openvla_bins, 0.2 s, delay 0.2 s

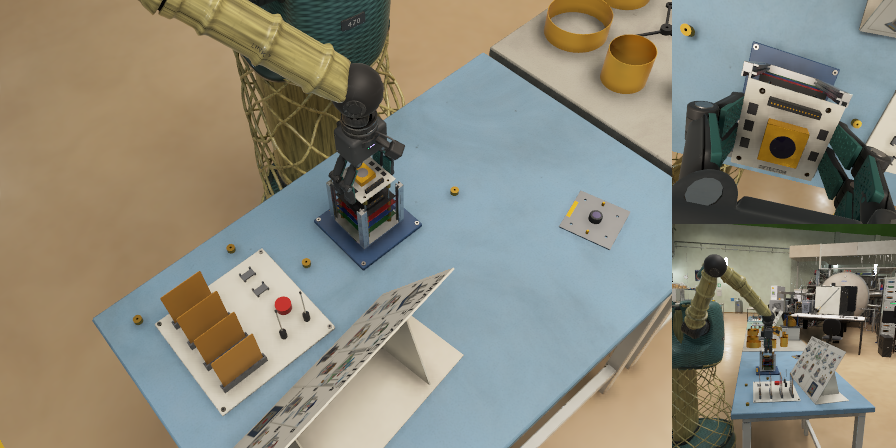R 53 -87 1298, 8 56 83, -77 56 -30, 83. Base. Camera 2056, -8 -57 -82

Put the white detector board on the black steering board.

128 134 137 128 128 128 166 128 128 128
